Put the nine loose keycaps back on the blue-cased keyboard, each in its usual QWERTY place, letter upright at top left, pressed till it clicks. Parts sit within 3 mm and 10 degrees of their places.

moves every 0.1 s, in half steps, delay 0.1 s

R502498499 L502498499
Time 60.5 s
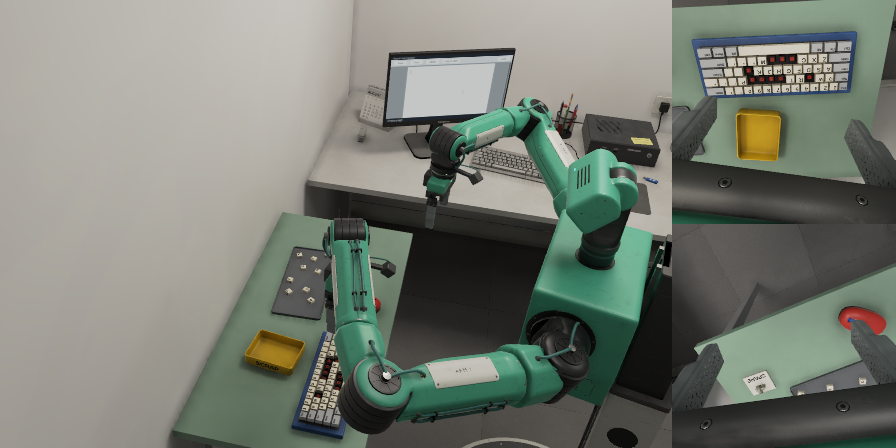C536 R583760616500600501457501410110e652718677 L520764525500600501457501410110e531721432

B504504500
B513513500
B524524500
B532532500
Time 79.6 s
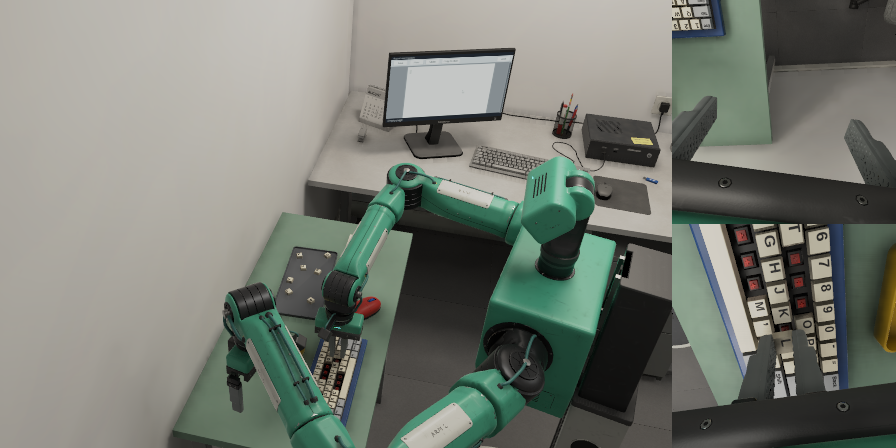C536 R519816541500600500402500522015e562741622 L475764471500600501457501410110e524731394

hold
hold
hold
R502498504
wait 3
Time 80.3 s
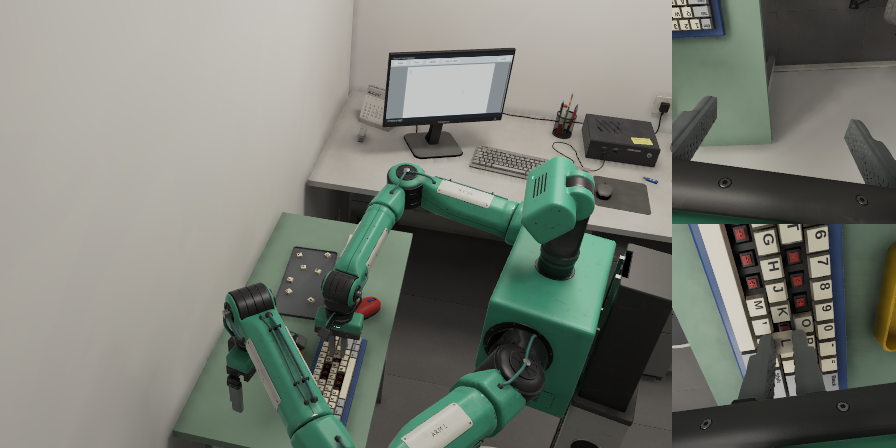C536 R519816542500600500402500522015e562741622 L475764471500600501457501410110e525731394

R502504499
R502510499
R503514501
R503514501
R503510501
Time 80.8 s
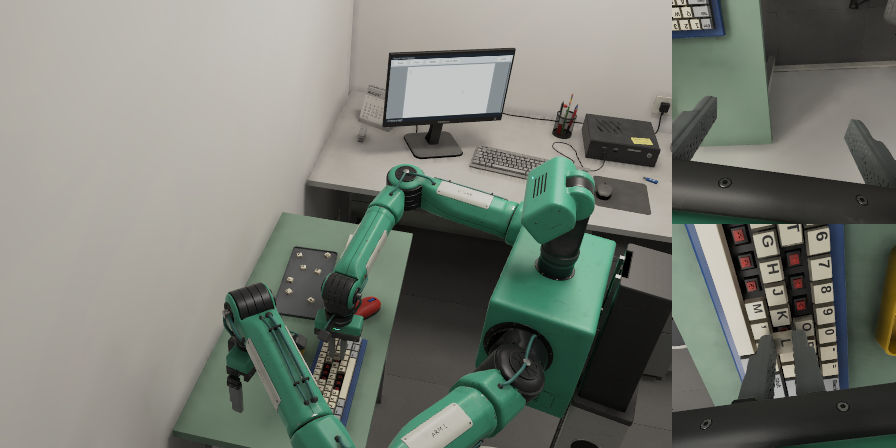C536 R519817541500600500402500522015e562742622 L475764471500600501457501410110e524731394

R503506501500500500510
R503502501500500500506
hold
hold
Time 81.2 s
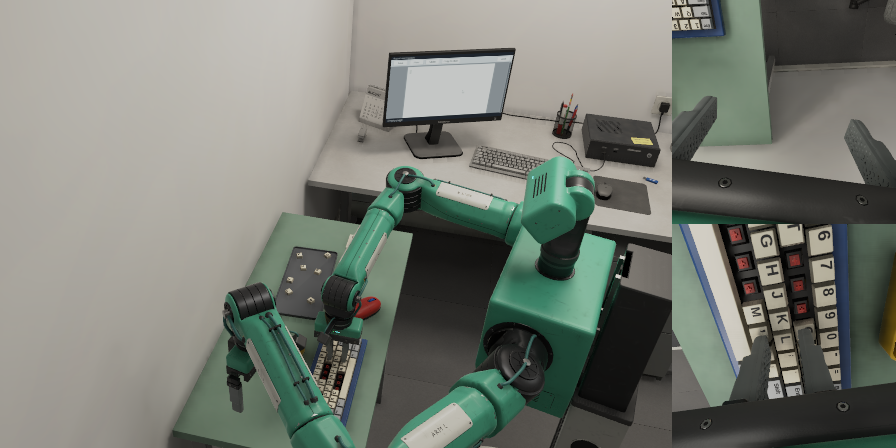C536 R519819541500600501402500522021e562743622 L475764471500600501457501410110e524731394

hold
R503494501
R503492501498500501479
hold
hold
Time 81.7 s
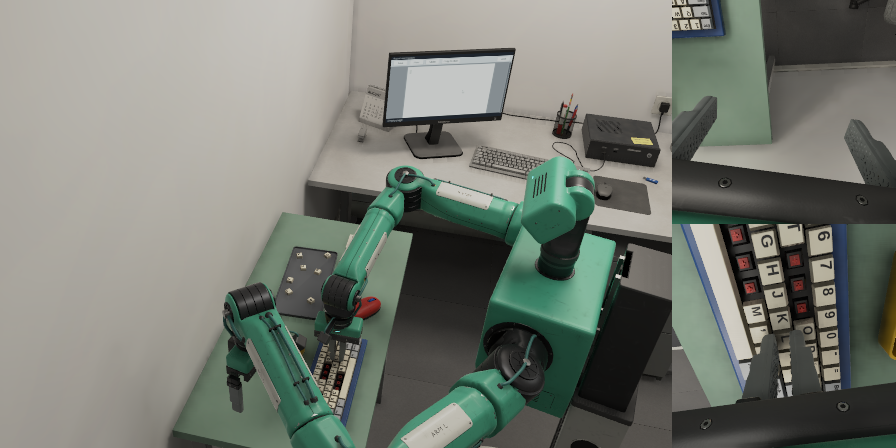C536 R519819541500600500402500522000e562743622 L475764471500600501457501410110e524731394

R503498501
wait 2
R501504502
R502510504
R503514501
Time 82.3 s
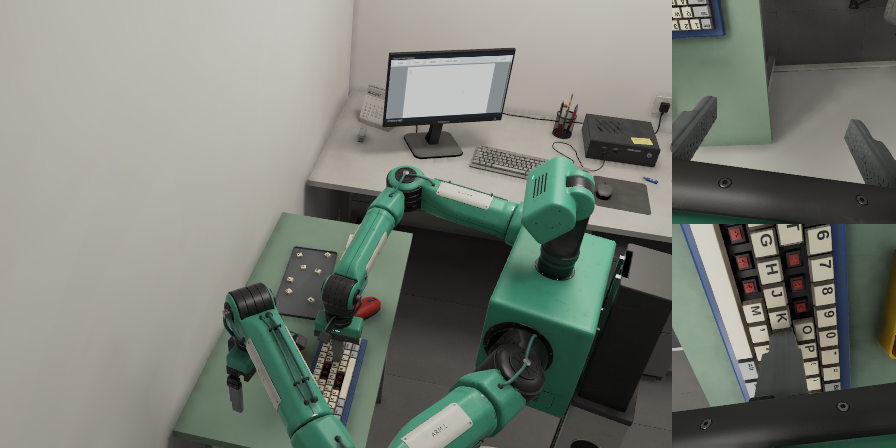C536 R519819542500600500402500522000e562743622 L475764471500600501457501410110e524731394

R503516501
R503520501
R503524501
R503526501
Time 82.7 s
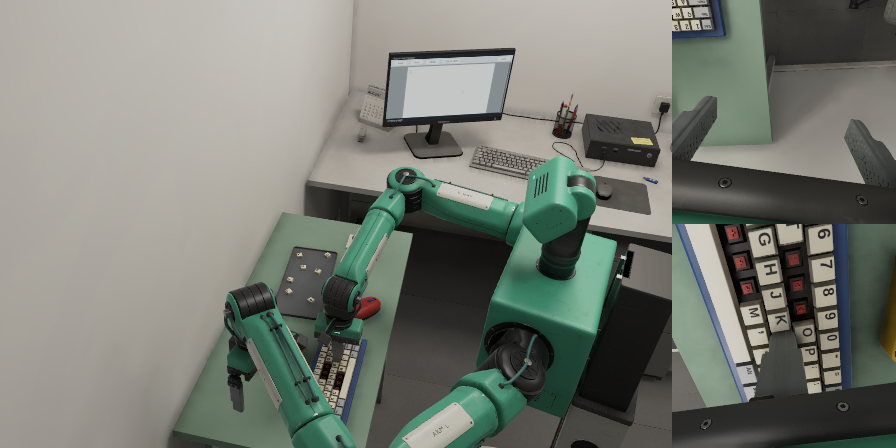C536 R519820542499600500402500522000e562744622 L476764471500600501457501410110e524731394

hold
hold
hold
R503508501
R503490501
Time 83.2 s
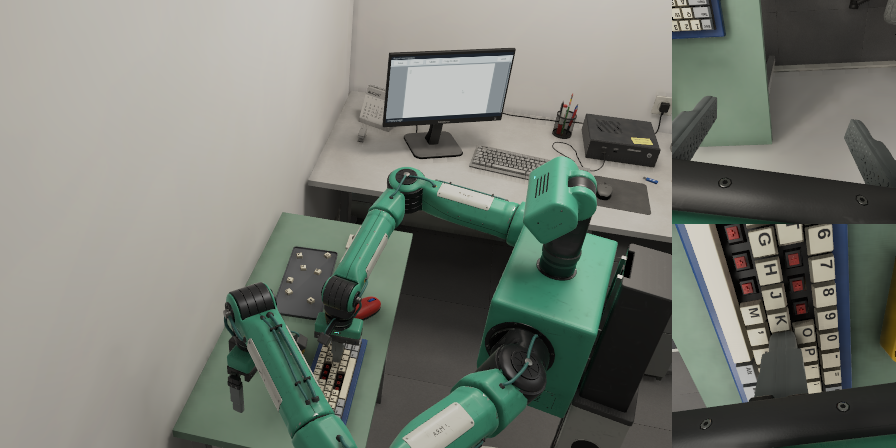C536 R519820542500600500402500522000e562744622 L476764471500600501457501410110e524731394

R503476501
R500464504500498500522
R494468520501492502500
R484478541501486502500
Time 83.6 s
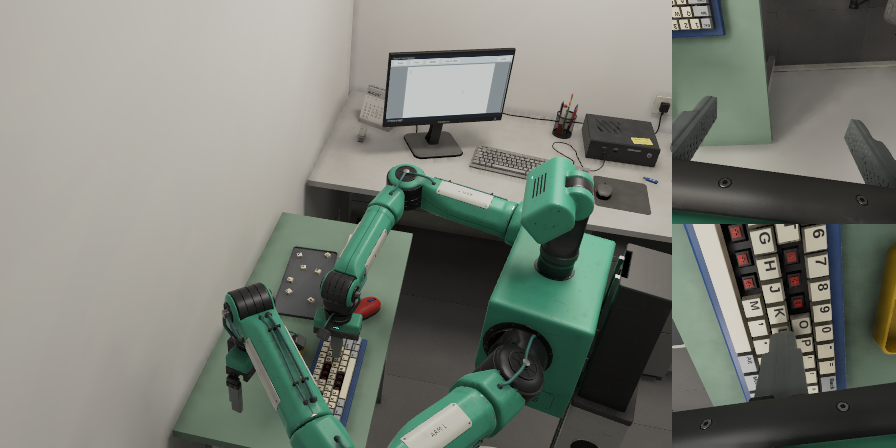C536 R518816542500600500402500520008e562742622 L475764471500600501457501410110e524731394

R468488571500476500500
R455494595500468500500
R446498613500460500500
R443500621500456500500
